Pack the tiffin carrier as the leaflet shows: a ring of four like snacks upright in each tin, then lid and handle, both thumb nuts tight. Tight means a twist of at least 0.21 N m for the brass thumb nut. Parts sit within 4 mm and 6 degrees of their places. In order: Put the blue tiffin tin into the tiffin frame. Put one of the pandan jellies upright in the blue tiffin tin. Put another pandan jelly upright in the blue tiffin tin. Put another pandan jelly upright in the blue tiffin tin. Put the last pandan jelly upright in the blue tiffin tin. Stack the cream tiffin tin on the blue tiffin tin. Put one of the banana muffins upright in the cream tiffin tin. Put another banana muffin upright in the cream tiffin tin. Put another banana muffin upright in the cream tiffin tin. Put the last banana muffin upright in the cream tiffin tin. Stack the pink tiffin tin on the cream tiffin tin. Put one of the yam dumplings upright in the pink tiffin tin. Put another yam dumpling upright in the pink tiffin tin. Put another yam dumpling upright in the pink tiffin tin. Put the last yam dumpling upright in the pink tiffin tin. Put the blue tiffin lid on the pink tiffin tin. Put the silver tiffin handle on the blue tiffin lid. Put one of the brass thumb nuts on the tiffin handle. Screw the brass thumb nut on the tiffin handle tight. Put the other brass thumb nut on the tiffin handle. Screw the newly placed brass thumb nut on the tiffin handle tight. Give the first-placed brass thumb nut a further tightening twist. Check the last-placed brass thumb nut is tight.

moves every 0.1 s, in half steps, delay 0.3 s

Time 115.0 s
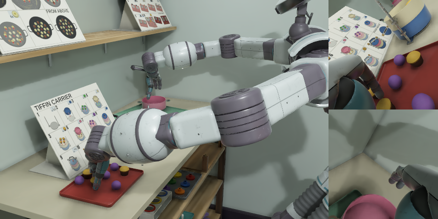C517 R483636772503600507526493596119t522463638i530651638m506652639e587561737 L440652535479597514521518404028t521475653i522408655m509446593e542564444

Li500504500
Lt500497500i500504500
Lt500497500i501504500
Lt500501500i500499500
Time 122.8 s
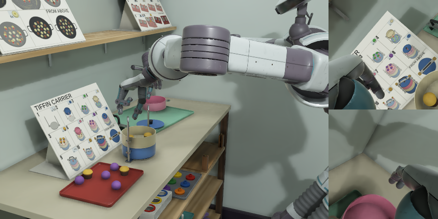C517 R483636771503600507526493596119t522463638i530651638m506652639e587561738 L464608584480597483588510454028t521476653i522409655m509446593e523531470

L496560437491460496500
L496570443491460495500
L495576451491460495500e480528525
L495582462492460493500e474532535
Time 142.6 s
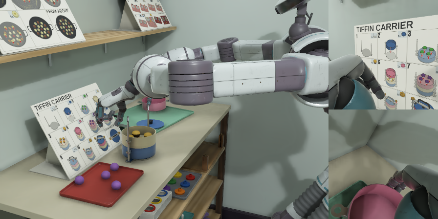C517 R483646771504600506526493596119t521463638i529638648m506639649e586565736 L444619586486597522592505538026t521474653i522410654m508446592e516552478

Rm500495502 L514552407504494491500e546520436
Rt500502501i500496502m500499500 L515554409504492491500e547518439
Rt500508505i500491504m500498500 L516564418504492491500e541520449
Rt501515508i500485505m500495500 L513566432505494493500e535520460
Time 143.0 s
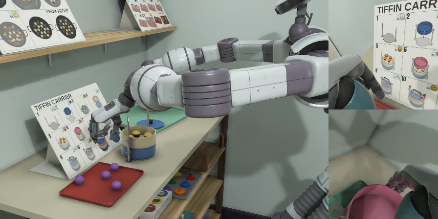C517 R483646771505600506526493596119t521463638i529639648m506634653e586565736 L444628565491597524590498543026t521474653i522410654m508446592e524555464

Rt501520510i500483505m500491501 L507558458
L503546480501498498500
Rt499520507i500482506m500488503 L500524494
Rm500487503 L500508500
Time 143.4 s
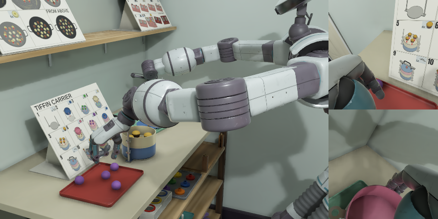C517 R483646771505600506526493596119t522471643i530632651m506631653e586565736 L447641549495596527588491547026t521474653i522410654m508446592e533559453

Rt498518505i499480506
Ri499477506 L500500500
hold
Rt496515503i499476506
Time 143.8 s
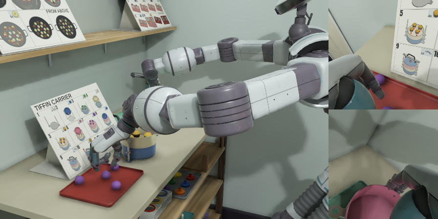C517 R483646771504600506526493596119t523474646i530635651m506633654e586565736 L447645548496596527588491547026t521474653i522410654m508446592e534561452

R500496500 L499500502
R500482500i499478506m501485502
R498468489
R497462469
R496458443t496514503i499476506m501484502e498478499
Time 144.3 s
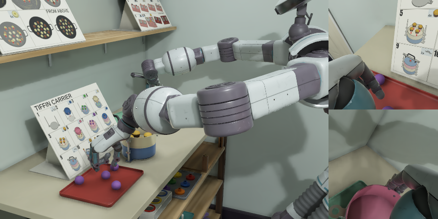C517 R483645771505600506526493596119t523475646i530635651m505633654e586565736 L447645548496596527588491547026t521474653i522410654m508446592e534561452

R496452421e493474497
R493446405e489476494
R493448399e482480491
R493446399t495513503e477480487
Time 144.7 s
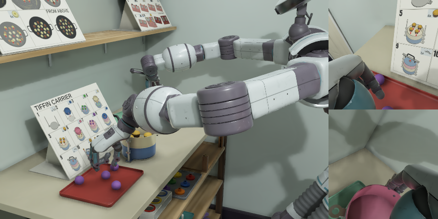C517 R483637763504600507526493596119t523475646i531635651m506633654e586562737 L447645548496596527588491547026t521474653i522410654m508446592e534561452

R493448399e474482484
R491446398e471476480
R492452397i498476506e462456475
R493456395e460432470
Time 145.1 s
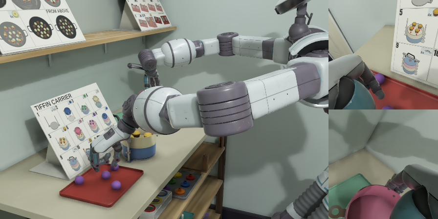C517 R481626742504600507526492596119t522474646i531634651m506632654e584558735 L447645548496596527588491547026t521474653i522410654m508446592e534561452

R492456392e455416460
R492456392499492497500e458408454
R492458392498480499500e471406459
R493466393496470499500t497512503e482432470
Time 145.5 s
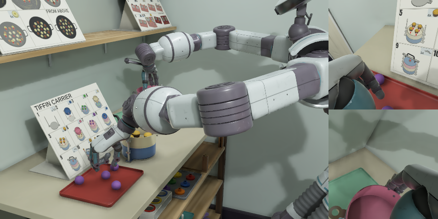C517 R480617721504600507526492596119t521474645i530634651m506632654e577549731 L447645548496596527588491547026t521474653i522410654m508446592e534562452

R496468392496466499500e482458474
R492464392496466500500e485470477
R492470390496466500500e483476477
R492472392496466500500e480478473
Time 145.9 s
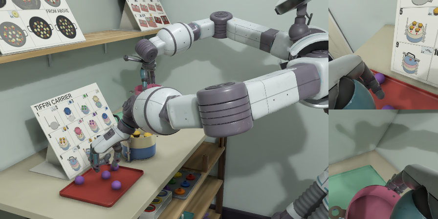C517 R478610698503600507510493599119t521474645i530634652m506632654e571532723 L447646548496596527588491547026t521474653i522410654m508446592e534562452

R490470389496464499500e477480470
R492474390496464499500e475486469
R492474390496466500500e476482467
R492476390496466500500e474480462
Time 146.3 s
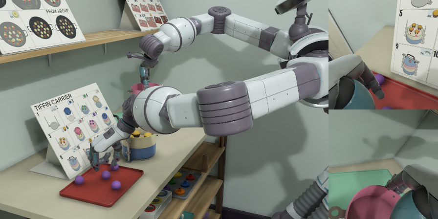C517 R476603675501600505485495599119t521473645i530634652m506631654e567526717 L447645548496596527588491547026t521474653i522410654m508446592e534561452

R494480391496466499500e472488462
R492478390496466499500t498512503i498476506e472486460
R490478389496466500500e474486460
R492482390496466500500e472488455
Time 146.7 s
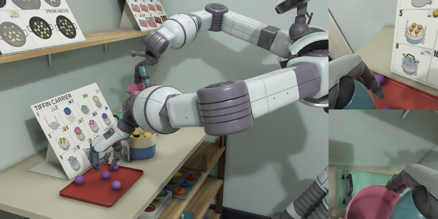C517 R475598652500600504460497592119t521473645i530634652m506631654e561522710 L447645548496596527588491547026t521474653i522410654m508446592e534561452

R493486388496466499500e471490453
R492490390496470499500e468498449
R493498393496478500500e464502442
R495514411497486501500e465508444
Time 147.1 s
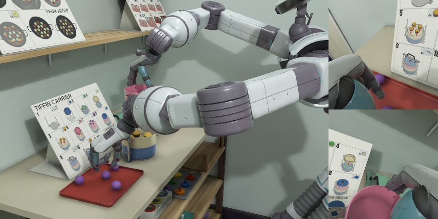C517 R473595632500600502441498581119t521473645i530633652m506631655e555519701 L447645548496596527588491547026t521474653i522410654m508446592e534561452

R495520440e476508461
R498522471
R500516494498500499500
hold
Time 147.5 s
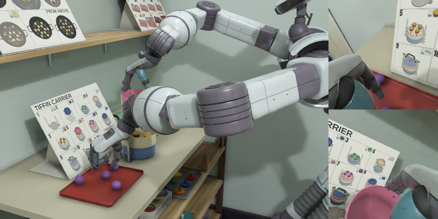C517 R471595608500600501428499569119t521472645i530633652m506631655e548519689 L447645548495596527588491547026t521474653i522410654m508446592e534561452

hold
hold
hold
R502512501499500502500
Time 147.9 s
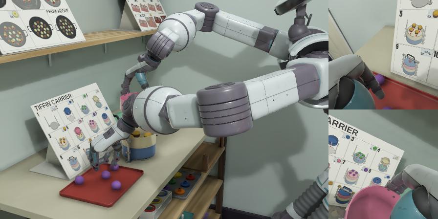C517 R471597606500600500428500569119t521472645i530633652m506631655e546521686 L447645548496596527588491547026t521474653i522410654m508446592e534562452

R503524503498500506500
R502534505
R500536504
R499534502t498512503i498475505e494512498
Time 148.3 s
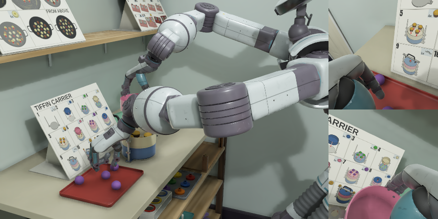C517 R471599606499600500428500569119t521472645i530633652m506631655e546521687 L447645548496596527588491547026t521474653i522410654m508446592e534562452

R501528498
R501514498
Ri498477506
hold
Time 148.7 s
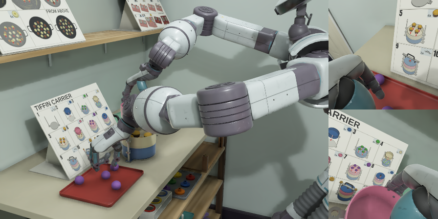C517 R471606607498600499428499569119t521472645i530633652m506631655e545525688 L447645548496596527588491547026t521474653i522410654m508446592e534562452

Ri498475506
hold
R502500501502498501500
R501502503
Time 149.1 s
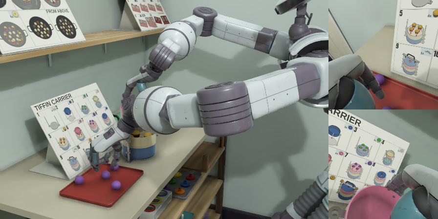C517 R471608607498600499428499569119t522473645i530634652m506631655e545526687 L447645548496596527588491547026t521474653i522410654m508446592e534561452

R501506503
R500510500
R500510500
R500510500
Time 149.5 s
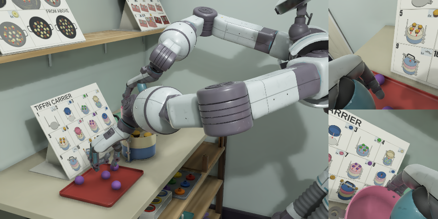C517 R472608607498600500427498569119t522473645i530633652m506631655e545526687 L447645548496596527588491547026t521474653i522410654m508446592e534561452

hold
hold
hold
R500518500
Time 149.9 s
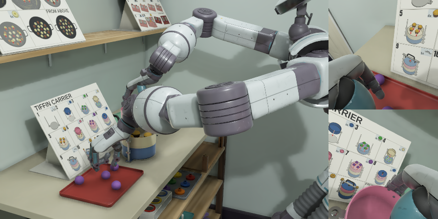C517 R472610607498600500427498569119t522473645i530633652m506631655e544527687 L447645548496596527588491547026t521474653i522410654m508446592e534561452

R500538500
R502554501e493526497
R500552500e493526497
R500542500499500502500e494522498
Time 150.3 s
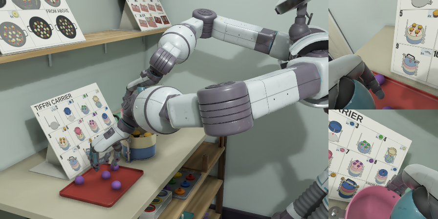C517 R472613607498600500427498569119t522473645i530633652m506631655e544528687 L447645548495596527588491547026t521474653i522410654m508446592e534561452

R503532499t497511504i498481505m502489501e496516499
Rt497503501i499494502m501496500
Rt500500499i500501500m500501500
R502504501t500500499
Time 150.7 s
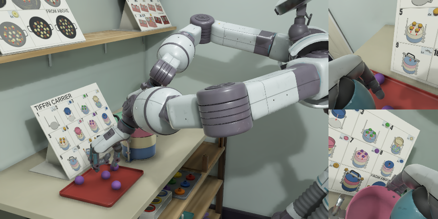C517 R472623607497600500427498569119t522473645i530633652m506631655e542534687 L447645548496596527588491547026t521474653i522410654m508446592e534562452

Rt500499499i500499500m500500499
Rt501498499i500499500m500500499
Rt499497498i500501498m500502498
Rt498494496i500507494m500509494
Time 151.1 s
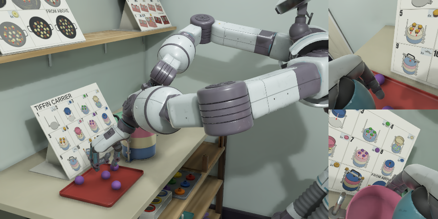C517 R472624607497600500428498569119t523472644i530637651m506633654e542534687 L447645548496596527588491547026t521474653i522410654m508446592e534561452

Rt496492494i499513489m500513490
Rt498493494i499511492m500513491
Rt500498498i500506496
Rt501502502
